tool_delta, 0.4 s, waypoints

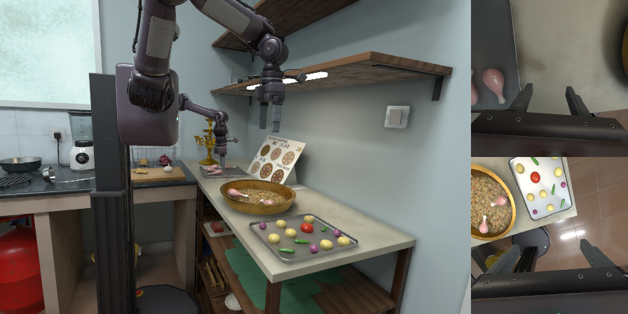R 100 36 699, 0 100 0, 17 0 -99, 110. L -60 310 1342, 10 99 1, 16 0 -99, 60. Base. Camera 410, 1 19 98, 100 -5 0

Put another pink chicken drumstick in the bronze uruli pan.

R500500500 L491363507503505484500 B500500500
